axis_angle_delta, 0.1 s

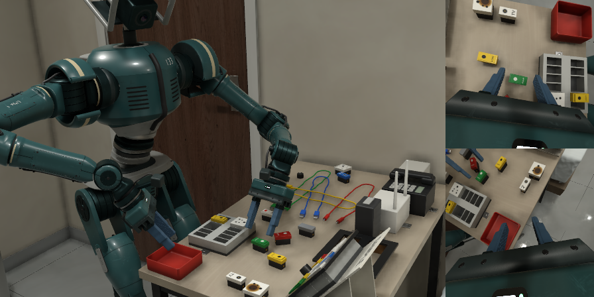R 403 -205 127, 37 44 -82, 76 -65 -1, 50. L 459 50 69, 2 -55 -84, -100 -5 0, 60. Base. Camera 1262 -824 691, -69 65 -32, 70 71 -6

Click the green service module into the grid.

right position: 0.0 0.0 0.0
left position: 0.0 0.1 -0.3; rotation: 0.00 0.00 -1.00 0.5
base: 0.0 0.0 0.0
